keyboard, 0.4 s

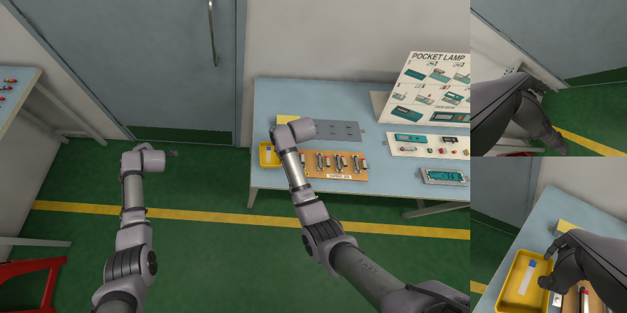R 172 766 404, -21 95 -22, 22 26 94, 20, tips 15 22 124, 23 71 125, 5 43 74, -11 40 66, -27 38 59. L -356 810 358, -20 98 -3, 60 10 -79, 96, tips 15 12 123, 26 -105 124, 5 -106 125, -16 -106 122, -40 -102 103. Base. Camera 1644, 0 91 42, 100 0 0

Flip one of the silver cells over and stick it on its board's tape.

R> d84 s19 i6 j7 z18 thumb 0 -8 0 index 1 8 0
